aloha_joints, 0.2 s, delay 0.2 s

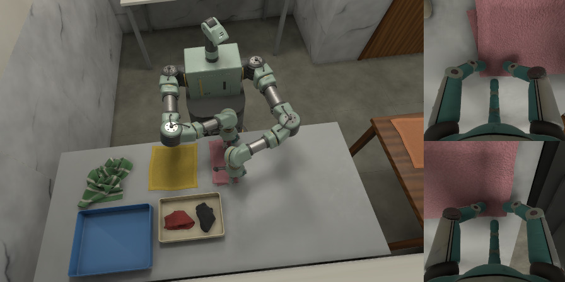R joints 98 4 -102 121 -116 91 119, 319 44 830, 0 0 -100, -86 50 0, 35, tips 0 -26 147, 22 13 146, -22 13 146. L joints 92 18 -96 90 -120 102 -110, 517 49 828, 0 1 -100, -87 -49 0, 36, tips 0 26 147, 23 -13 146, -23 -13 147. Torso joints 262. Base. Camera 955 -42 2029, -48 0 -88, 9 99 -5
[1.600, 0.313, -1.681, 1.569, -2.102, 1.777, -1.923, 0.26, 0.000, 0.026, 0.147, 0.023, -0.013, 0.146, -0.023, -0.013, 0.147, 1.715, 0.072, -1.778, 2.105, -2.017, 1.583, 2.075, 0.25, 0.000, -0.026, 0.147, 0.022, 0.013, 0.146, -0.022, 0.013, 0.146, 0.262, 0.000, 0.000, 0.000]

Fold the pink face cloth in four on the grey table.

[1.583, 0.313, -1.676, 1.565, -2.117, 1.775, -1.925, 0.26, 0.000, 0.026, 0.147, 0.022, -0.013, 0.147, -0.023, -0.013, 0.147, 1.702, 0.070, -1.791, 2.100, -2.031, 1.575, 2.078, 0.26, 0.000, -0.026, 0.146, 0.023, 0.014, 0.146, -0.023, 0.013, 0.146, 0.260, 0.000, 0.000, 0.000]
